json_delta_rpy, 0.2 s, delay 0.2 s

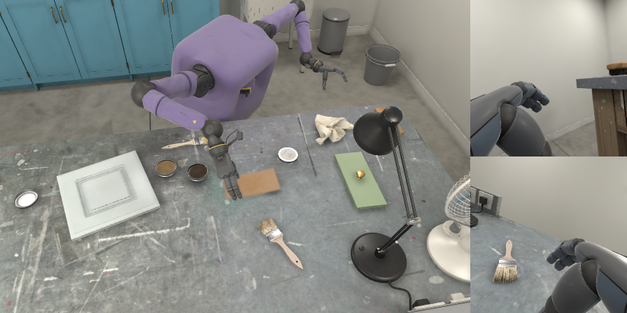R 553 -580 1018, 42 5 -91, 56 -80 22, 83, tips 16 -11 104, 26 92 106, 7 92 106. L 492 367 841, 66 -39 -64, -74 -47 -48, 83, tips 17 15 102, 26 -96 105, 7 -96 105. Camera 1020 -1233 2010, -40 56 -73, 81 58 -1

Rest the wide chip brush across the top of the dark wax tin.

{"right": {"position": {"x": 27.2, "y": -4.0, "z": -8.4}, "rotation": {"roll": 2.3, "pitch": -2.4, "yaw": -7.5}, "grip": 0.85, "thumb": {"thumb_x": 0.2, "thumb_y": 5.4, "thumb_z": 0.5}, "index": {"index_x": 0.0, "index_y": -5.8, "index_z": 0.6}, "middle": {"middle_x": 0.0, "middle_y": -4.8, "middle_z": 0.1}}, "left": {"position": {"x": 0.1, "y": -0.1, "z": 0.0}}}
